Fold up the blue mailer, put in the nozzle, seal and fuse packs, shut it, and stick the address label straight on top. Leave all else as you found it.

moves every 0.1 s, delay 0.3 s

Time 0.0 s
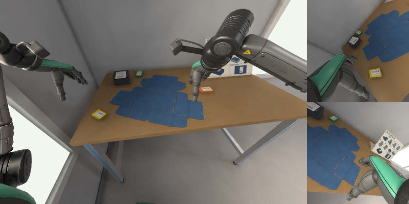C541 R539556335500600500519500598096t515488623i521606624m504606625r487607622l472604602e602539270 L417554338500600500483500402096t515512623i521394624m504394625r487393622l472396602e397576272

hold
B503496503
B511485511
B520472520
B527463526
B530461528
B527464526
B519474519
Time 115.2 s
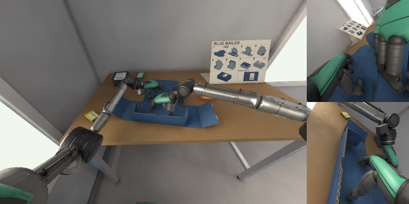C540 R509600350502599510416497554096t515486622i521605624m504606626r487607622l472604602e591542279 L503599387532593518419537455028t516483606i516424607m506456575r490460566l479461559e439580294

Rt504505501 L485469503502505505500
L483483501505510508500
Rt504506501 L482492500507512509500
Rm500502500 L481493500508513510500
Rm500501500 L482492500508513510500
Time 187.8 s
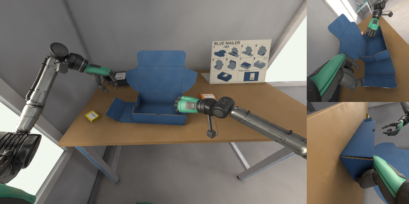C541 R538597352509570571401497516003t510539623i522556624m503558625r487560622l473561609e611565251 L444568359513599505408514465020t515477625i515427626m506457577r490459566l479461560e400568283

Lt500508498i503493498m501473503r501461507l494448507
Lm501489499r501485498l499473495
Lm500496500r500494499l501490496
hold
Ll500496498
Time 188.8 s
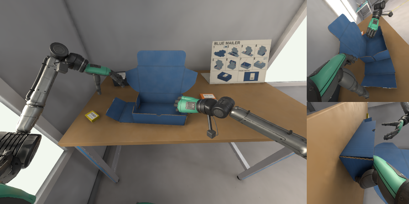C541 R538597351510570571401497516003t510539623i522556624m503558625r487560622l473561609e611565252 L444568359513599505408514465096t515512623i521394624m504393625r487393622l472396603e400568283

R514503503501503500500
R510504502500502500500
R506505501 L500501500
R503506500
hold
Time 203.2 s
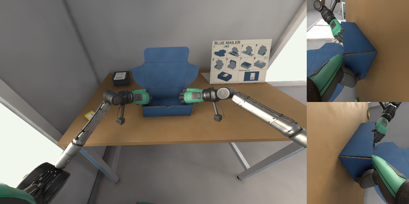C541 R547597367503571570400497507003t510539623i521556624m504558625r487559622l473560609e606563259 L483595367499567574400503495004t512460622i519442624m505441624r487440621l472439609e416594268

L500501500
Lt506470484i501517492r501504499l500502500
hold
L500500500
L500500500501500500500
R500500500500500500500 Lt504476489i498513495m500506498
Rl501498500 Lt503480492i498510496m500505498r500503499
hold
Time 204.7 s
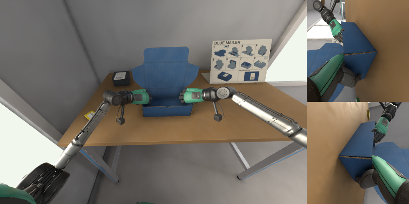C541 R547597367503572570400498507005t510538623i522557624m504559625r487560622l473560609e605563259 L482595367499566575400503495005t512461622i522442624m505440624r488440622l472439610e416594268

Rt501496500i500505500m500504500r500505500l500505500 Lt500505500i500496500m500496500r500495500l500495500
Rt503491501i500509501m500506500r500505500l499507500 Lt501507501i500495501m500495501l500493500
Rt504492501l499505500 Lt502507502m500497501
Ri500504501r501502500 Lt502505502i499497501
Rt503498501i500500501 Lt502503501m499499500
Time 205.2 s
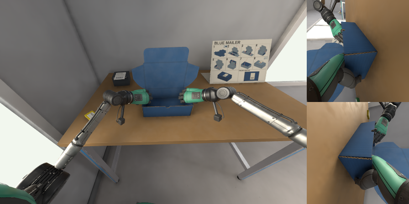C541 R547597367503572570400498507013t510534623i521561624m504563625r487564622l474565609e605563259 L482595367499566575400503495013t512466622i522438624m505437624r488435622l473435610e416594268

Ri500499500 Ll500500499
Rt501500500
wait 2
R504483488501500500500t500498500i500502500m500501500r500502500l500502500 L497482487t500502500i500498500m500498500r500498500l500498500
R507466475t500493500i500507500m500507500r500507500l500508500 L494462475t500504500i500497500m500497500r500496500l500497500
R509454468500501500500t500487500i500512500m500512500r500511500l500513500 L493450468500499500500t500509500i500491500m500492500r500491500l500492500
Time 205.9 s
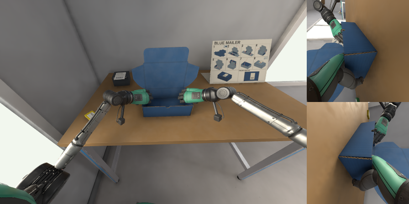C541 R547597367503572570400498507024t515527624i521566625m504567625r488567622l473569609e605563259 L482595367499566575400504495023t515472624i521434625m504434625r488434622l473431609e416594268

R508455469497502501500t500483500i500516500m500517500r500516500l500515500 L494450470497499499500t500513500i500487500m500487500r500488500l500488500
R507462473493506503500t500483500i500517500m500517500r500517500l500515499 L496451478492497498500t500516500i500483500m500484500r500484500l500484500e503488522
R507469477488511505500l500510499 L497452486487495498500t500517500i500483500m500483500r500485500l500487500e511483533
R507474479485513506500 L498452489484493498500i500489500r500488500e515477540
R508473479485513506500 L497451489483493497500e516472541
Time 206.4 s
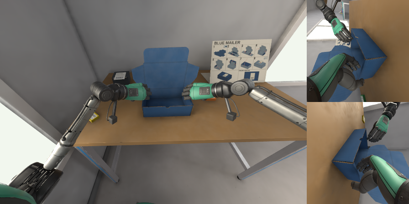C541 R550582356504572569400497509047t515516624i521578625m504578626r488578622l473581609e613557252 L480579356499567574400504494039t515480624i521426626m504426625r488425622l473423609e411591269

R507473477485513506500 L497452487483493497500l500497499
R507473477485513506500 L498452488483493497500e510462536
R507473478486513506500 L498453488483493497500e498452531
R507474479486513506500 L497454489483493497500e489446525
R507475479485513506500 L496454489484493497500e487444519
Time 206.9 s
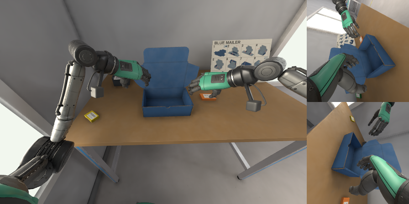C541 R554568343509587549405492531070t515504624i521589625m504589626r488590622l473591608e618549248 L478555348496584554402506482073t515497624i521410626m504409625r488409622l473409609e418579287

R507475478485513506500 L497453489484493497500e490444515
R508475478485513505500 L497453489484493497500e491445510
R508475478485513505500 L497454489484494497500e492446505
R508474479485513506500 L497454489484493496500e493448501
R507476480486512506500 L497457489485493496500e497453499
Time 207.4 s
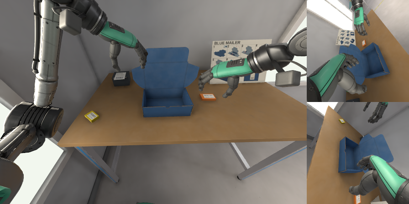C541 R557555331507597524416493554070t515504624i521589625m504590626r488590622l473591608e620543246 L477531341496596526405504469073t515497624i521410626m504409625r488409622l473407608e414553299

R505485487491508503500 L498472493490496498500e500471499
Le500488499
hold
hold
hold
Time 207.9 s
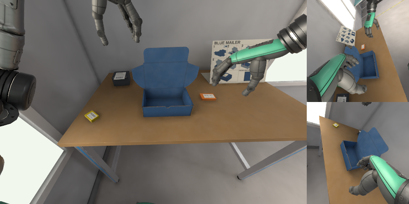C541 R560543320500600500429500571070t515504624i521589625m504590626r488590622l473591608e620537245 L476510335500600501409500458073t515497624i521410626m504409625r488409622l473407608e412529300

hold
L500499499
L500499499
hold
hold
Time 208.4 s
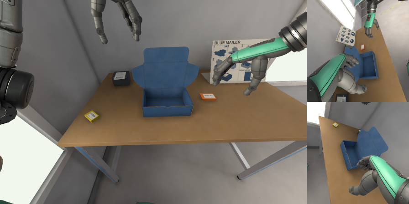C541 R561543320500600500430500571070t515504624i521589625m504590626r488590622l473591608e620537245 L476510335500600500409500458073t515497624i521410626m504409625r488409622l473407608e412528300

L500499500 B501502496
B504507484
B509514468
B515521452
B519526440
B521529431
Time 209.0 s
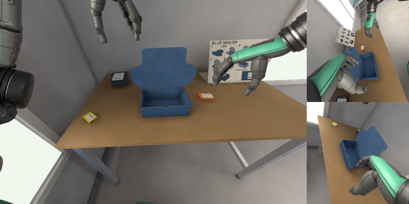C541 R560543320500600500430500571070t515504624i521589625m504590626r488590622l473591608e620537247 L476509335499600501409500459073t515497624i521410626m504409625r488409622l473407608e411528299

B521530428
B521530430
B519527438
B515522449
B510515465
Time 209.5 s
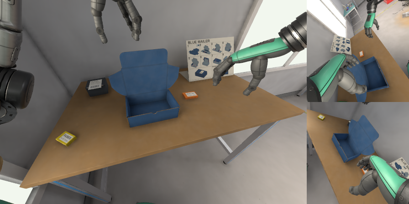C541 R561543320500600500430500571070t515504624i521589625m504590626r488590622l473591608e621537247 L476509335500600500409500458073t515497624i521410626m504409625r488409622l473407608e412528296

B505508482
B503505488
B502510479
B504519462
R497500501 B506528448
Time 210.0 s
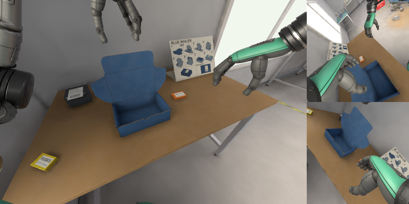C541 R560543320500600500430500571070t515504624i521590625m504590626r488590622l473591608e621537245 L476510335500600500409500458073t515497624i521410626m504409625r488409622l473407608e412528299

B508533437
B509536430
B509535429
B509533433
B507529442
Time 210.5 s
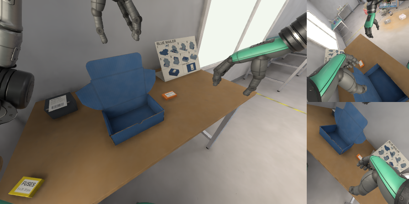C541 R561543320500600500430500571070t515504624i521590625m504590626r488590622l473591608e622537248 L476509335500600500409500458073t515497624i521410626m504409625r488409622l473407608e412528297

B505523456
B503514473
hold
hold
hold
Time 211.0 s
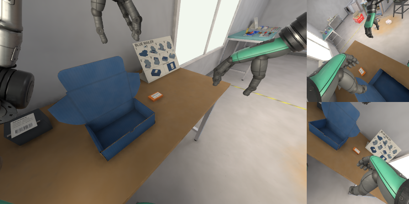C541 R561543320500600500430500571070t515504624i521589625m504590626r488590622l473591608e621537246 L476510335500600500409500458073t515497624i521410626m504409625r488409622l473407608e413528299

hold
hold
hold
hold
hold
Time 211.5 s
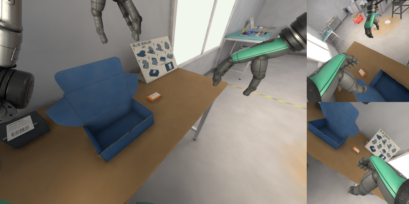C541 R560543320500600500430500571070t515504624i521589625m504590626r488590622l473591608e620537245 L476509335499600500409500458073t515497624i521410626m504409625r488409622l473407608e412528300

L478501501501499501500e479496488
L454502503503498502500e460494475
L440502504504498502500e458497471
L440502504503498501500
L443502504503498502500
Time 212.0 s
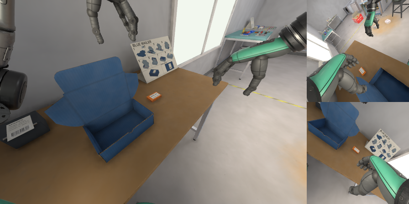C541 R560543320500600500430500571070t515504624i521589625m504590626r488590622l473591608e620537245 L470510335498600501409499458073t515497624i521410626m504409625r488409622l473407608e409527298

L444503505503498502500
L444502505504498502500
L443503505503497502500
L442502504503497503500
L443503505503498503500
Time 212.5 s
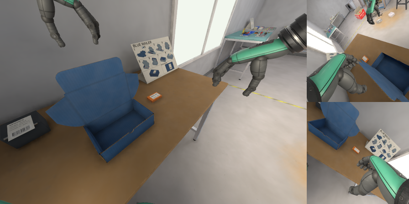C541 R560544320500600500430500571070t515504624i521589625m504590626r488590622l473591608e620537245 L441511338496600508411500454073t515497624i521410626m504409625r488409622l473407608e392529286

L447510507504498503500
L450518511504498502500e484503476
L453525514504498502500
L454529515504498502500
L455531516503498503500
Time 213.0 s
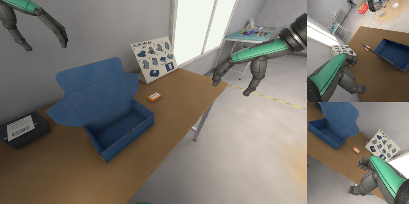C541 R560544320500600500430500571070t515504624i521589625m504590626r488590622l473591608e620537245 L412515341491599514413499451073t515497624i521410626m504409625r488409622l473407608e384530276

L455531517503498503500
L456531517504498502500
L456532516504498502500
L459535516504498502500
L464539518504498503500
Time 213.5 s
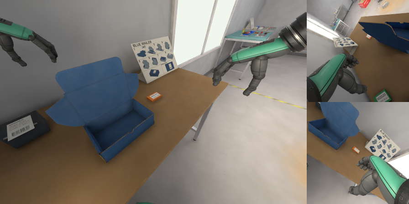C541 R560543320500600500430500571070t515504624i521589625m504590626r488590622l473591608e620537245 L388530349487597519415499448073t515497624i521410626m504409625r488409622l473407608e379533266

L467542519504498502500
L469544519503498502500
L469544519503498502500
L471544519503498502500
L478543514503498502500
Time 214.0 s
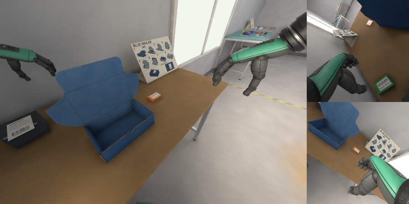C541 R560543320500600500430500571070t515504624i521589625m504590626r488590622l473591608e620537245 L368550358484595525417500445073t515497624i521410626m504409625r488409622l473407608e378535264

L487543509
L494543503
L499540501
L500526500
hold
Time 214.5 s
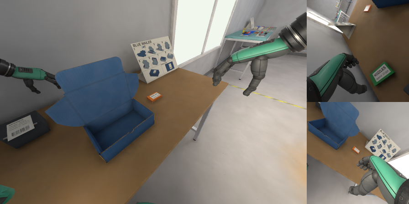C541 R560543320500600500430500571070t515504624i521589625m504590626r488590622l473591608e621537245 L357572365480594528418500442073t515497624i521410626m504409625r488409622l473407608e380540268

hold
hold
hold
hold
hold
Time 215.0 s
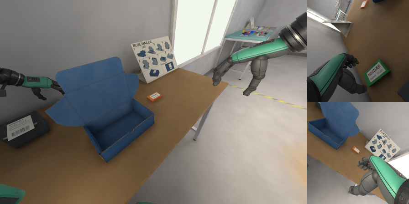C541 R560543320500600500430500571070t515504624i521589625m504590626r488590622l473591608e620537245 L356581366480594528418500442073t515497624i521410626m504409625r488409622l473407608e379542266

L501499500
hold
L500499500
hold
L500502500
L501514499500499500500
L501526497500498500500
L501532497500497500500
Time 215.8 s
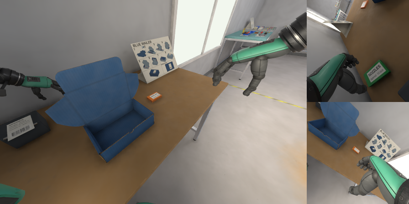C541 R560543320500600500430500571070t515504624i521589625m504590626r488590622l473591608e620537245 L357581366480594528418500442073t515497624i521410626m504409625r488409622l473407608e379542267

L501530498
L501526498500499499500
L501521499
L500513500
L500505500
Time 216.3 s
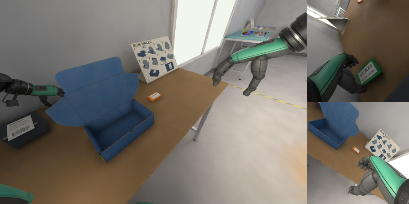C541 R560543320500600500430500571070t515504624i521589625m504590626r488590622l473591608e621537245 L357594365479594527420500440073t515497624i521410626m504409625r488409622l473407608e378544264

hold
hold
hold
Lt500496500i500502499m500503500r500502500l500502501
Lt500490500i500508499m500509500r500508500l500508501
Lt500487500i500512500m500512500r500511500l500512501
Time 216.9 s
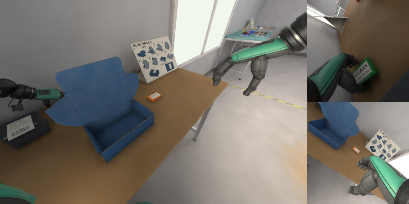C541 R560543320500600500430500571070t515504624i521589625m504590626r488590622l473591608e620537245 L357598365480594527420500440073t515497624i521410626m504409625r488409622l473407608e379546264

Lt500488500i500513500m500512500r500511500l500512500
Lt500499500i500504500m500504500l500505500
Lt501495500i500501500m500499500r500504500l500502500
Lt501486499i500504500m501500500
Lt501479497i499508499m501502499
Lt501482497i499510499m500504499
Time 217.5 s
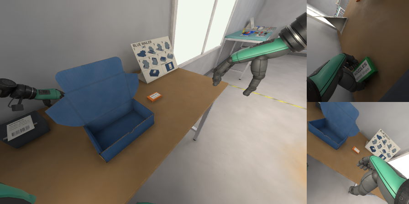C541 R560543320500600500430500571070t515504624i521589625m504590626r488590622l473591608e620537245 L357598365480594527420500440052t515488624i521421625m504420625r488421622l473421609e379546264

Lt501481497i499514499m500509499r500503500l500503500
Li500515498r500504500
hold
Lr500503499
L500497500
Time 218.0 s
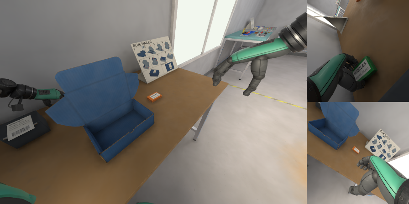C541 R560543320500600500430500571070t515504624i521589625m504590626r488590622l473591608e620537245 L357598365480594527420500440049t515483624i521419625m504418625r488423622l473421609e379546264

L500481500
L500463500
L500453500t501479496i500512499m500506499
L500452500
L501452499
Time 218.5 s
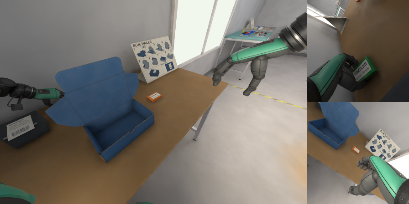C541 R560543320500600500430500571070t515504624i521589625m504590626r488590622l473591608e621537245 L357596365480594527420500440049t515485625i521421625m504420625r488425622l473424609e378545264

L504453498
L513453493499500500500
L521453487498501500500
L526452484497502499500
L527452484497502498500
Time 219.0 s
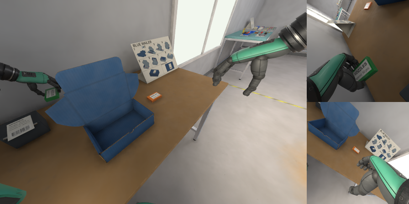C541 R560543320500600500430500571070t515504624i521589625m504590626r488590622l473591608e620537245 L358574365480594527420500440049t515485625i521421626m504420625r488425622l473424609e378540264

L527453484497502498500
L527454484497502498500e500492502
L529455485497502498500e503493507
L532457485497502498500t500480496r500501500e505496510
L538463484497502498500
